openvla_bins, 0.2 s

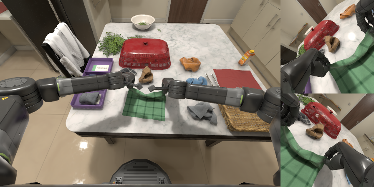R 139 -11 715, 1 50 87, 3 -87 50, 0, tips 16 42 123, 22 56 126, 5 57 125, -13 51 122, -27 52 110. L -54 -38 737, 3 50 86, -31 83 -47, 0, tips 14 -45 121, 19 -57 125, 4 -54 123, -13 -52 122, -27 -53 109. Base. Head 0 52. Camera 640, 0 -60 -80

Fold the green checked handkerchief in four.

129 126 141 130 128 128 1 128 128 128 128 128 128 128 128 128 128 128 128 128 128 128 130 126 141 130 129 127 0 128 128 128 128 128 128 128 128 128 128 128 128 128 128 128 128 128 128 128 128
